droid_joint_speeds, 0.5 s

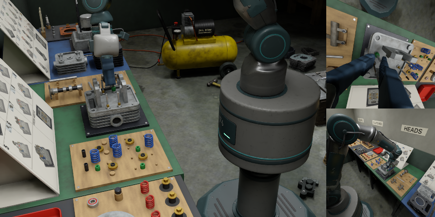R joints 10 24 102 18 58 -20, 551 -26 96, -1 27 -96, 0 96 27, 16. Torso joints 53. Base. Camera 668 1071 635, -22 -83 -51, -96 27 -4

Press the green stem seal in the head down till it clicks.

[-0.14, -0.05, 0.04, -0.35, -0.12, 0.32, 0.82, 0.000, 0.000, 0.000, 0.000]
